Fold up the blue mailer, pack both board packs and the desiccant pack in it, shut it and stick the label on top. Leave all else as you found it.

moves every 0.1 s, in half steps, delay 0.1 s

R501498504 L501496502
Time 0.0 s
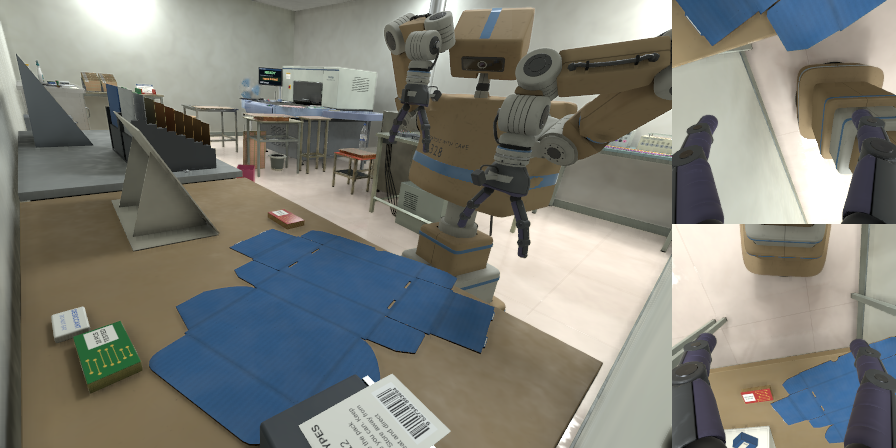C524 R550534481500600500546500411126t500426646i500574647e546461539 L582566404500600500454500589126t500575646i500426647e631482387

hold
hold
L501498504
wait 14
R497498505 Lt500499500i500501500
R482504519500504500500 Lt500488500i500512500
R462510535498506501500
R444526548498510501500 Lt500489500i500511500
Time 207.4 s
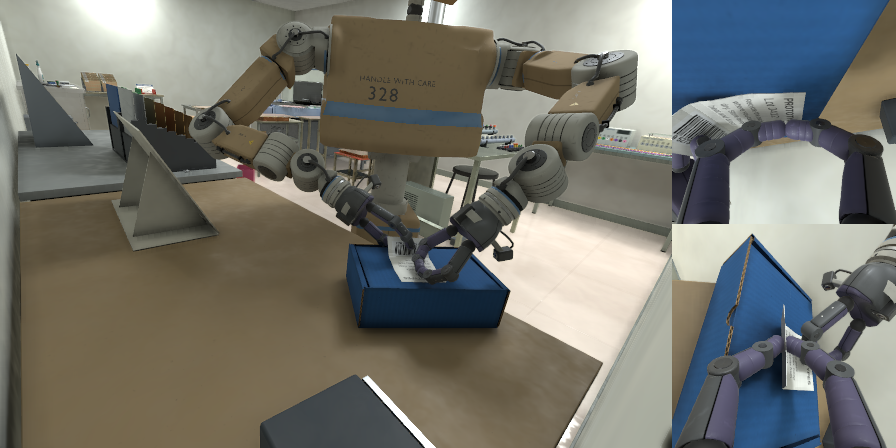C524 R535566385581542459507424436000t500493646i500506647e432532446 L536571366433574493510500400000t500509629i500495630e617492410

Ri500486493 L503516503
L503516503t500495498i500509495
Rt500506497 L503520503t500490495i500515490
Lt500488494i500518488
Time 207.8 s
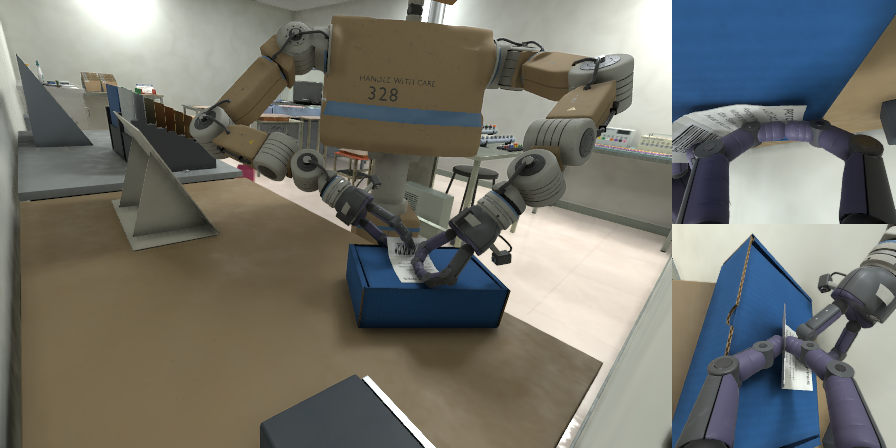C524 R535567385581542459507424436000t500494646i500506647e432532445 L536572366433574493510499400000t500508628i500495629e616493410

hold
hold
R501500502502502501500t500503499i500493497 L506524507
R501496502506502507500t500501500i500499500 L506530507
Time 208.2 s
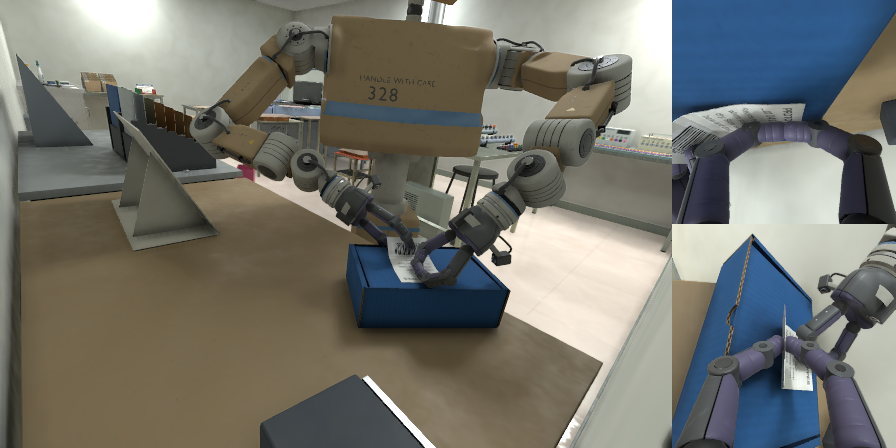C524 R535567385581542459507424436000t500494646i500506647e432532445 L536572365433574493510499400000t500506627i500496628e616494410

R502494499508500508500t500498500i500502500
R502496499508500506500t500496500i500504500 L506530507i500518490
R502498501505500505500t500491499i500509499
R501496504503500503500t500490500
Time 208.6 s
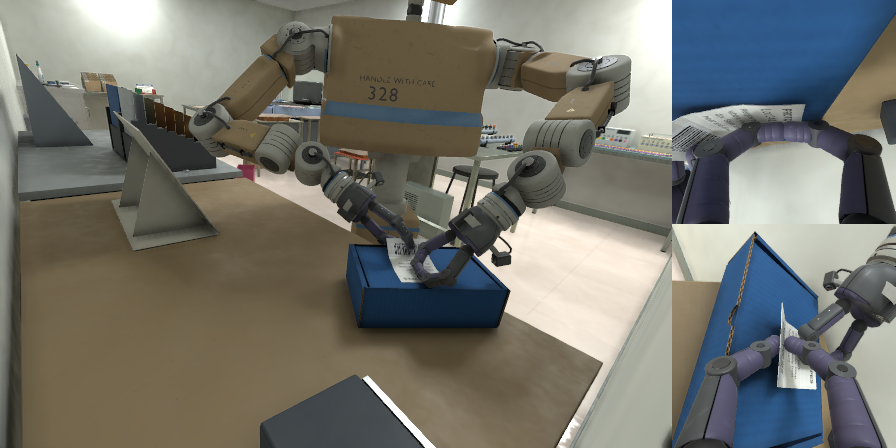C524 R535567385578549461510428431001t500491646i500508647e433531442 L536572365433574493509499400000t500506626i500495628e615494410

R502496506t500491500i500506500
R501496510t500494500
R500496515t500495500
R500496516
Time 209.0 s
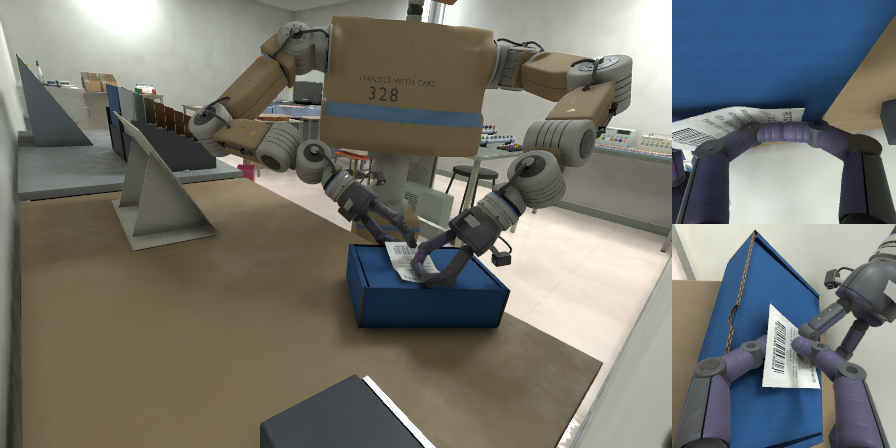C524 R535567385577550461511429431015t500483645i500515647e433530442 L536572365433574493509499400000t500506626i500495628e616494410

R501496518t500496501
R499496521
R500494525
R501492527
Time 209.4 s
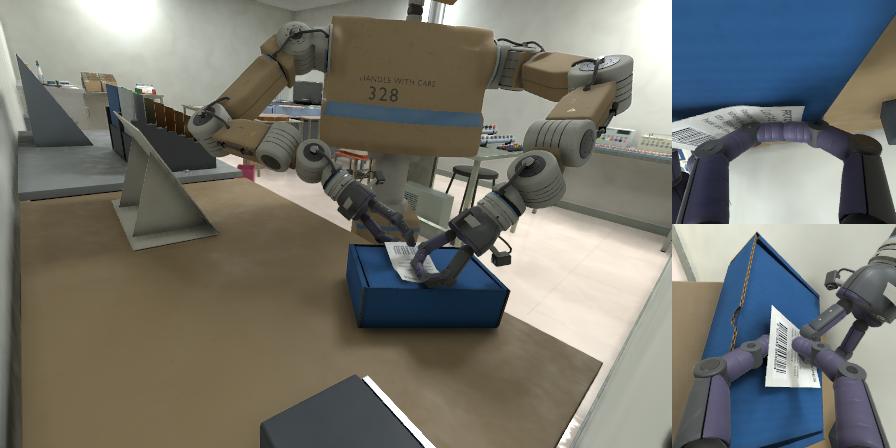C524 R535566386577550460510428431015t500483646i500515647e432531443 L536572365433574493509499400000t500506626i500495628e616494410

R501488529t500496501
R502486531
R501490527
Lt500491496
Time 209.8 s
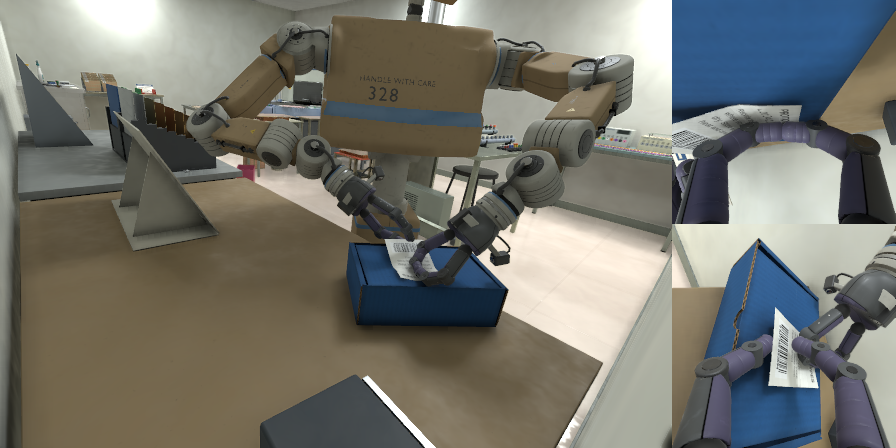C524 R534565389577550460510428431016t500483647i500515647e431531444 L535572366433574493509499400000t500505626i500494627e616494410

hold
Rt500503499
R501498498
Rt500504499
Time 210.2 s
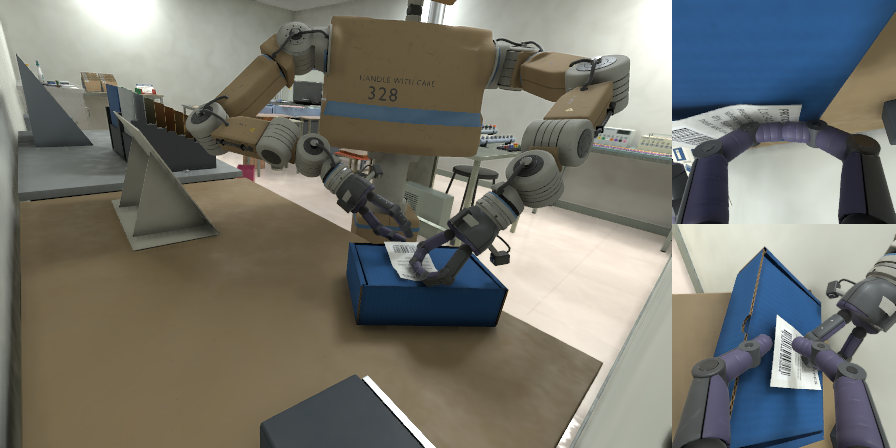C524 R534565391578550461511429431017t500481646i500515647e430530444 L536572366433574493509499400000t500505626i500494627e615494410

R501498498t500502500
R503498495
hold
hold
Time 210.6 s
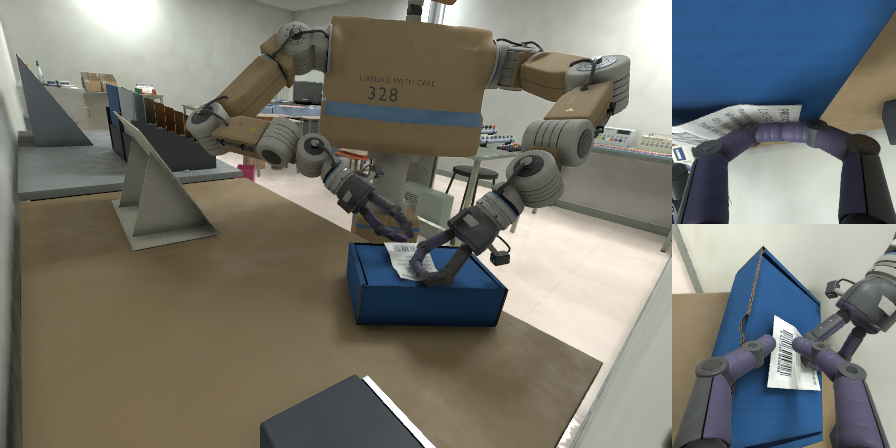C524 R535564391578550462511429431015t500484646i500515647e431530444 L536572366433574493509499400000t500505626i500494627e615494410

hold
R484500502 L507524502
R465500501 L509518502
R448498497 L507514502
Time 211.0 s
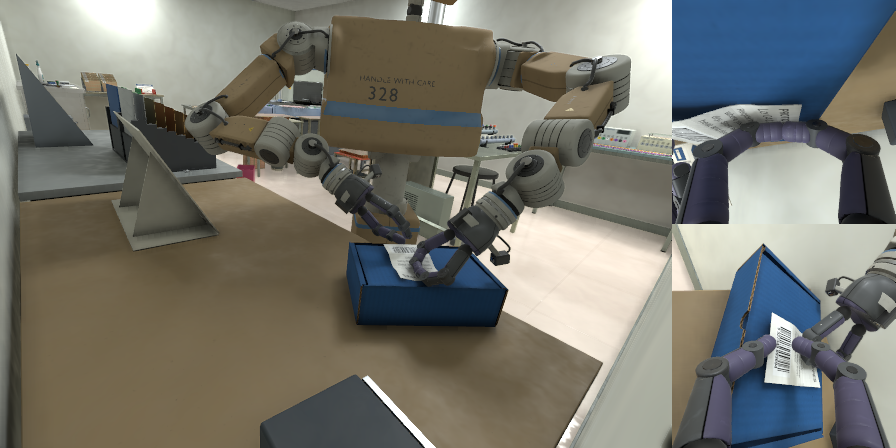C524 R532565390578550461511429431014t500484646i500515647e430530444 L536572366433574493509499400000t500505626i500494628e615494410

R443496496 L507510502
R454502498 L507508502
R468510498 L506508500
R485518498 L506508500
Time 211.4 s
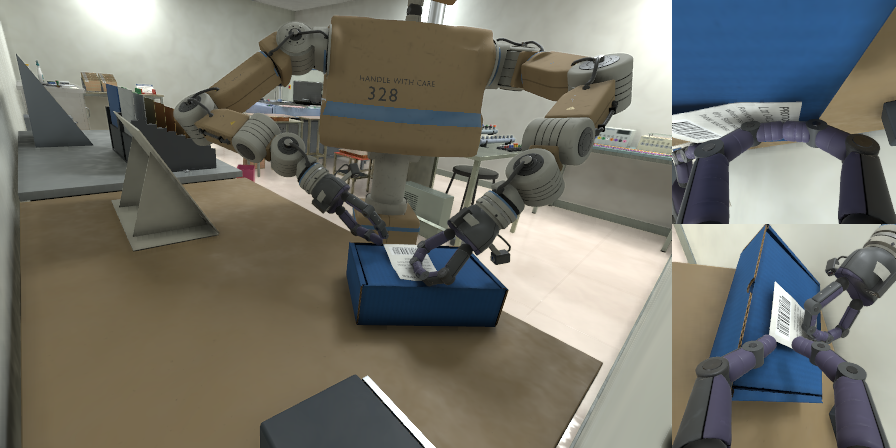C524 R522565389578550462511429431014t500484646i500515647e423526448 L536572366433574493509500400000t500505627i500495629e616493410

R495520495
R501516498 L505508505
R502514499501500502500 L504508509i500519488
R501514498t500496501 L505510519502500499500
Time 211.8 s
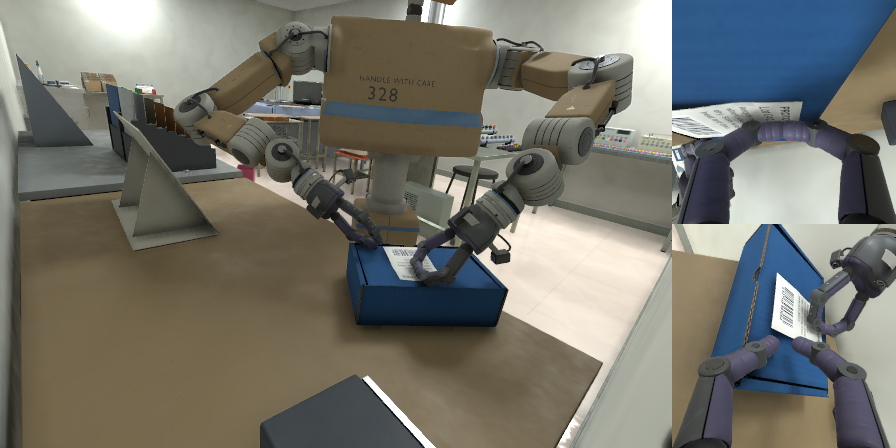C524 R520568388578550462511429430010t500488645i500515647e422526449 L536572366433574493510499400000t500506628i500495629e616493410

L504510530
Rt500493502 L502510539
Rt500492503 L501510543
Rt500491503 L499510546
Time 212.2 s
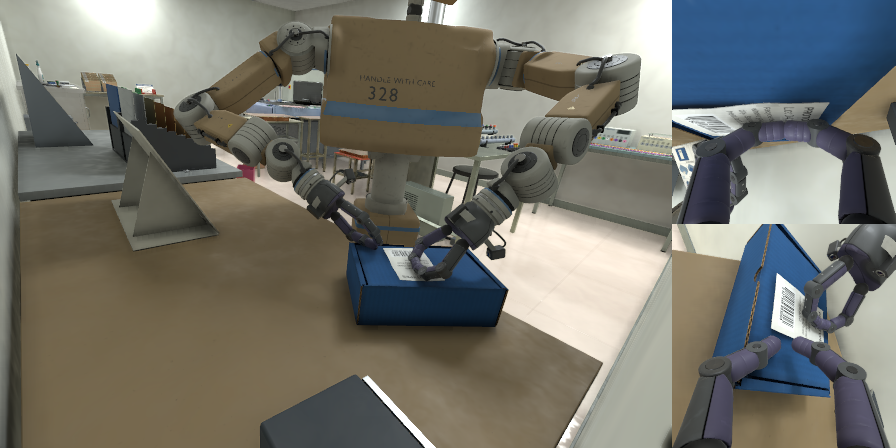C524 R520568388578551462512430430010t500489644i500515647e422526449 L536572370433574493510499400000t500506628i500496629e619493410

Rt500491503 L500510548
Rt500491503 L500510549t500489494
Rt500490503 L500510548e513500501
Re500502500 L500510548
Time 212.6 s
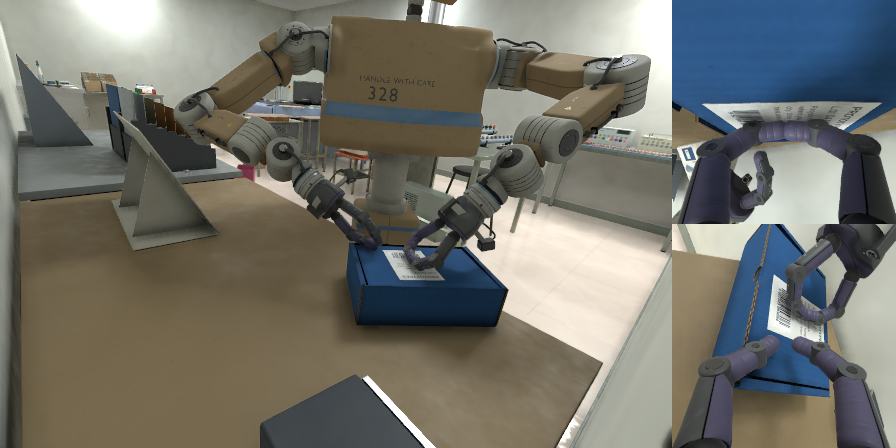C524 R520568388578551462512430429012t500487645i500515647e422526449 L535572380433574493510499401000t500506628i500496629e623493411

Rt500490502 L501510543
Rt500489502 L501508537
L502508531
Rt500490503 L501508520
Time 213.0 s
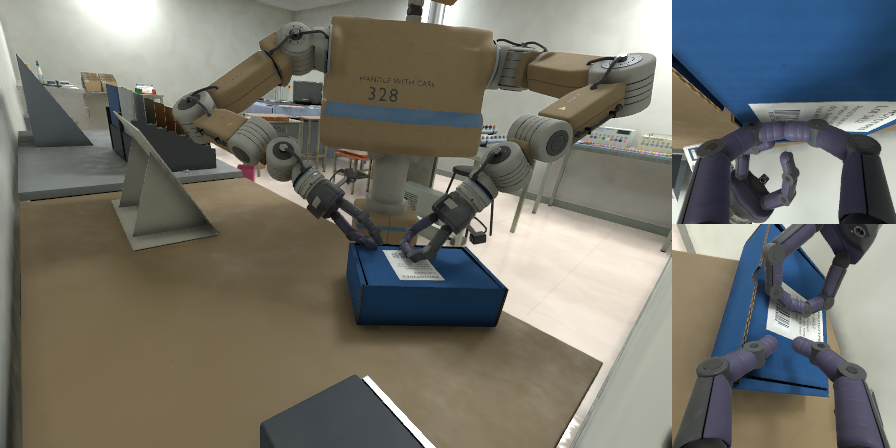C524 R520567388578551462511430430013t500486645i500515647e422525448 L534573387433574493510499400000t500506628i500496629e626492411

Rt500490503
hold
hold
Rt500489503 L501498502500500500500
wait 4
Rt500489503
Lt500490493
Lt500491493i500517487
R501510502t500480502i500507500 Lt500492494i500515489
R502486499t500467500i500519500 Lt500503504i500502501
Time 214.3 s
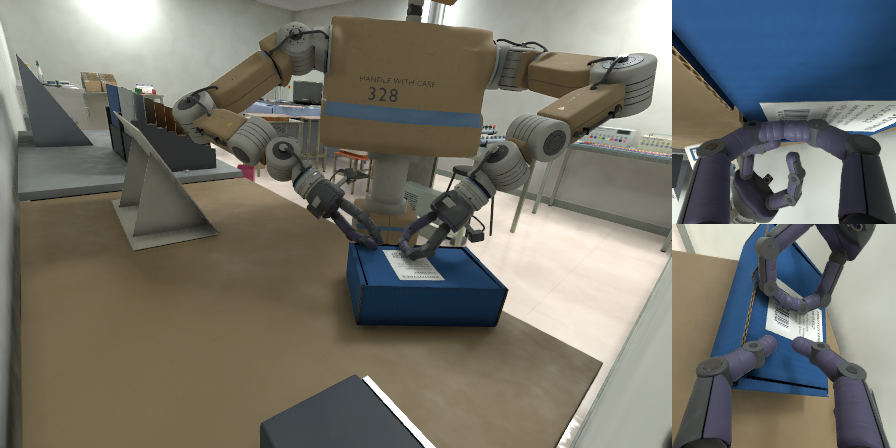C524 R520567388578550462511430430014t500485646i500515647e422525448 L534573388433574493510500400000t500506628i500496629e626492411

R502464499t500450496i500530500 L502494501t500526515i500478513
R498456507t500452495i500526500 L502484501t500542517i500456517
R490460511t500463494 L503474503501500498500t500541514i500457513
R487460512t500476495 L509470504500500494500t500539507i500463506
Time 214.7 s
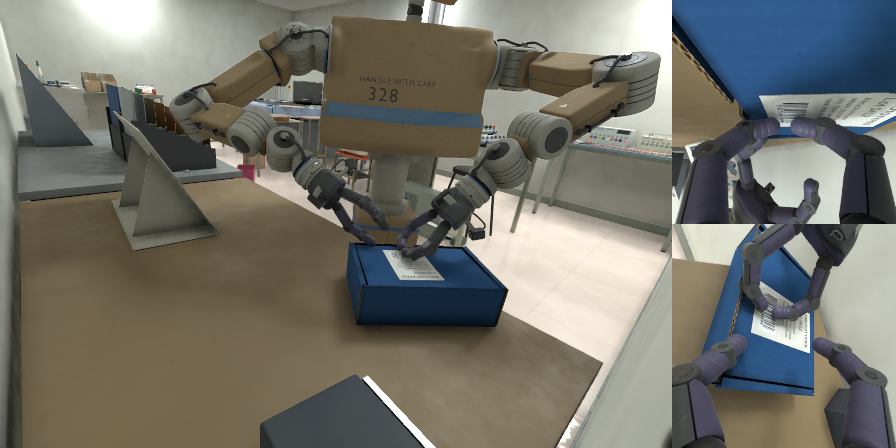C524 R520561387578550461511429430074t500450645i500540647e421522447 L534570388433574493510500400024t500521638i500481641e627491411

R480456509502498501500t500486497 L515464502502502491500t500525500i500485501
R475444507506492500500t500514504 L523454500501502487500t500504500i500496500
R469442506511486503500t500522506i500501500 L531450500502502483500t500493500i500503500
R464444503516482504500t500521504 L539448498502502477500t500490501
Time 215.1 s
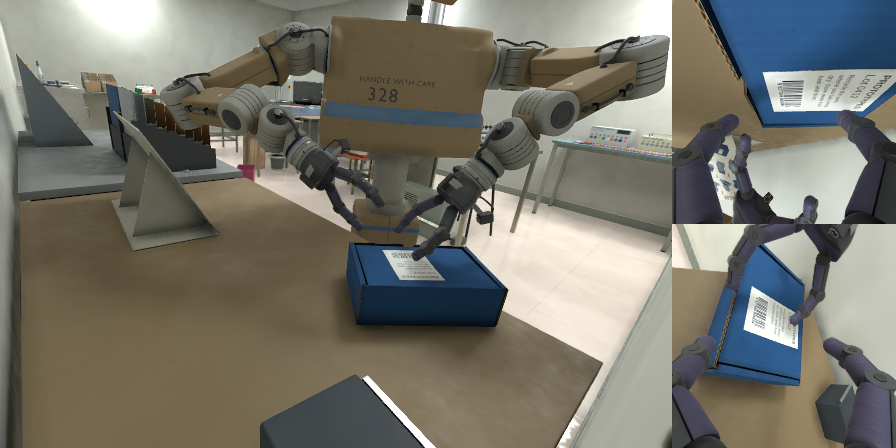C524 R516552389578551464513431429100t500430642i500547647e416516447 L537563388438578494509500400094t500559645i500448647e628483411

R459446500517482504500 L547448496501502473500i500502500
R456452499519482503500 L550454493501500473500i500502500
R461460500517482504500 L550462493501500473500
R465466499515484502500 L546470492502500477500t500499500
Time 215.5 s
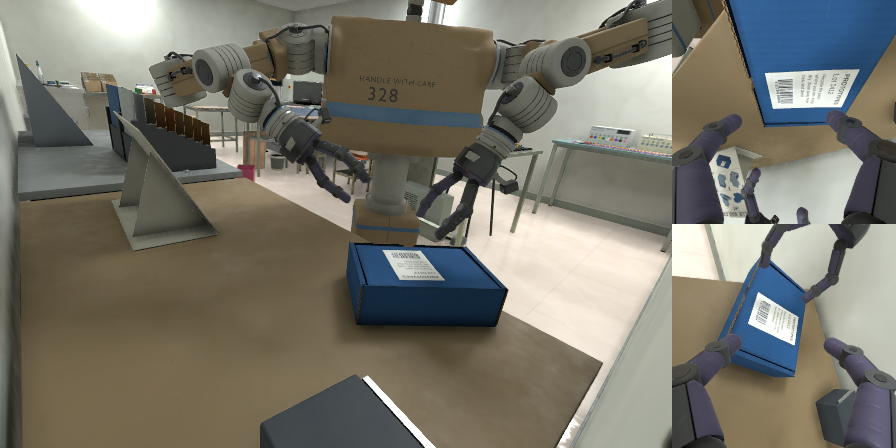C524 R507541389580556480524440424080t500451646i500547647e414506443 L547554387452588496509500400082t500549646i500451647e627470412

R467472498513488503500 L543476491503500481500
R470480497511490503500 L537484492502500485500e485470506
R479486499507492502500 L528488495501502487500e489478505
R490492501504494501500 L516492498e490488503
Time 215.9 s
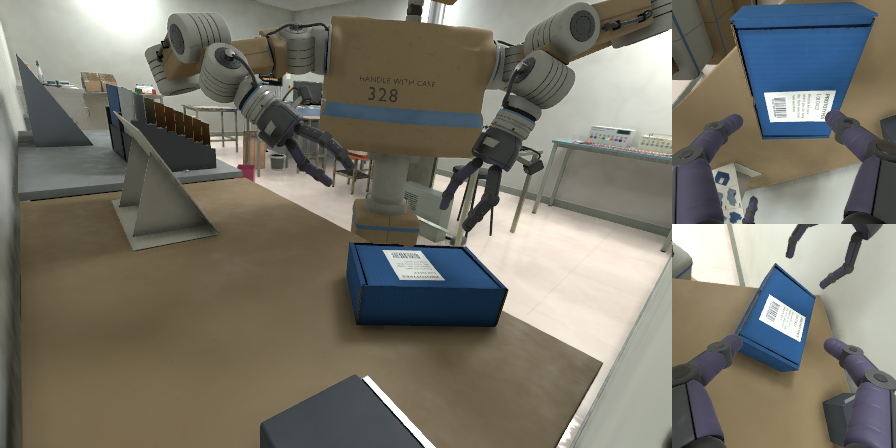C524 R499536388580559494532448421079t500451646i500547647e414500439 L556549385465594497509500400080t500548646i500452647e625462414

R499496502 Le494498500
hold
hold
hold
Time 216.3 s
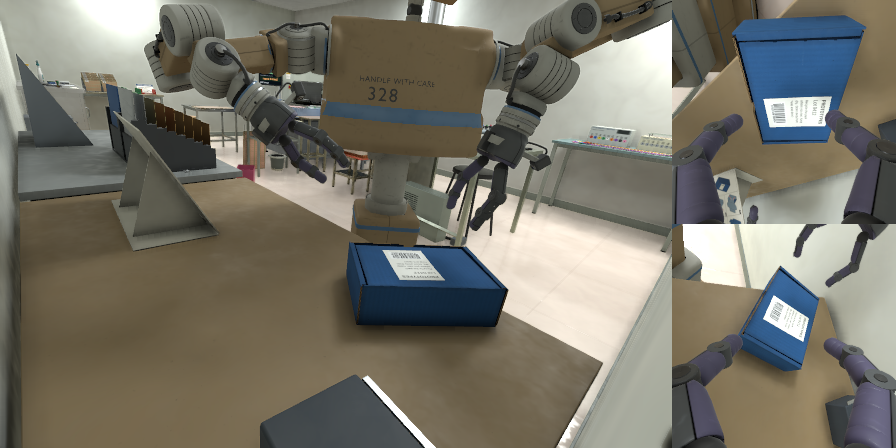C524 R498535388580560497534450421079t500451646i500547647e415499438 L558548384468595498508500400080t500548646i500452647e624460414

hold
R502498506
R502498508
hold
hold
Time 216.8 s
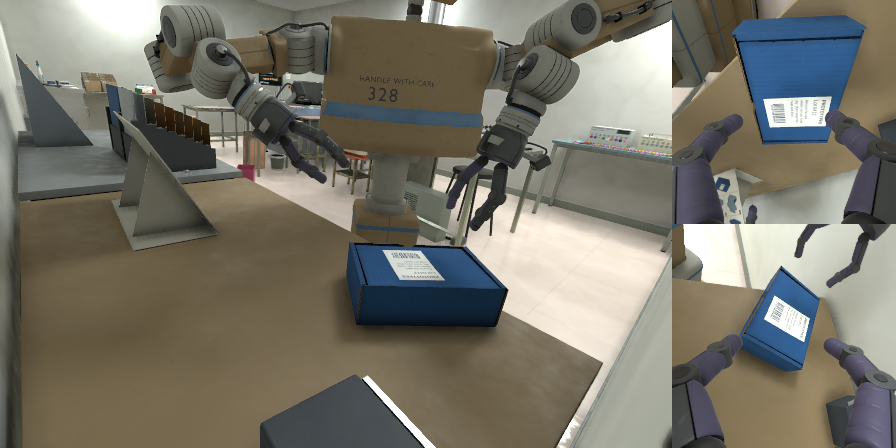C524 R498535389580560497534450421079t500451646i500547647e415499439 L557548384468595498508500400080t500548646i500452647e624460414

hold
hold
hold
hold
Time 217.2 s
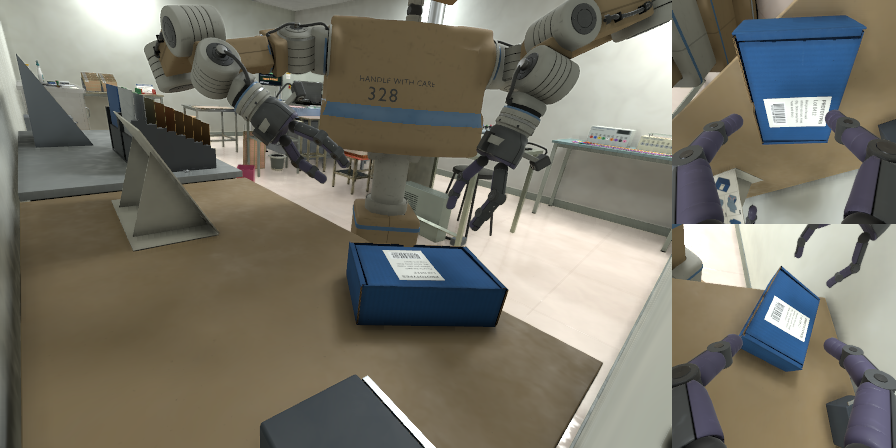C524 R498535389580560497534450421079t500451646i500547647e415499439 L557548384468595498508500400080t500548646i500452647e624460414

hold
hold
hold
hold
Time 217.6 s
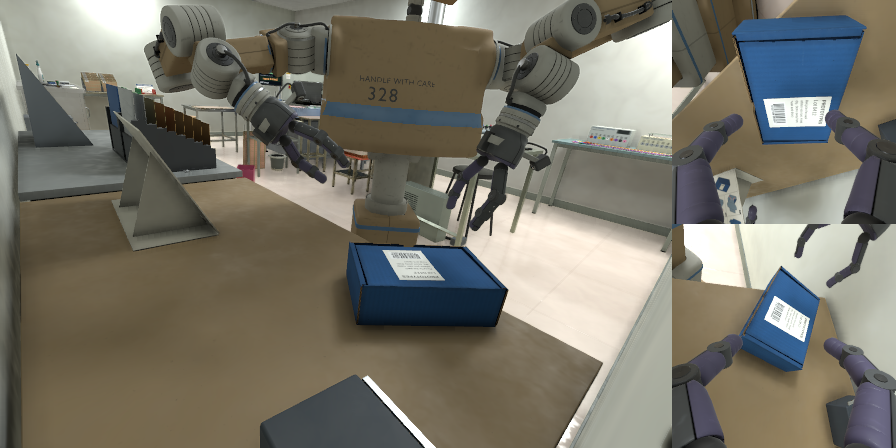C524 R498535389580560497534450421079t500451646i500547647e415499439 L557548384468595498508500400080t500548646i500452647e624460414

done
